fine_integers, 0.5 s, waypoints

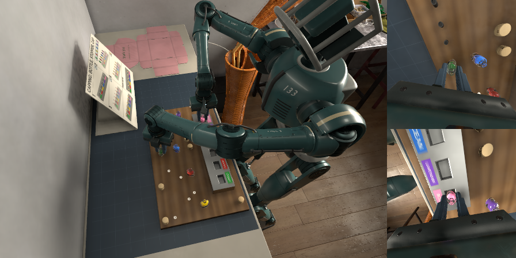R 348 -153 60, 0 0 -100, 100 0 0, 21. L 557 -27 49, 0 0 -100, -88 48 0, 21. Base. Camera 551 572 914, -14 -61 -78, -98 22 0
34815,-15299,5958,22232,22188,62,2115,55708,-2659,4859,-16041,26986,49,2146,0,0,0

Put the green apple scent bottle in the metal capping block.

34923,-15397,6157,22387,22036,-62,3815,54435,-1538,6178,-15947,27022,62,38,-10,-7,0
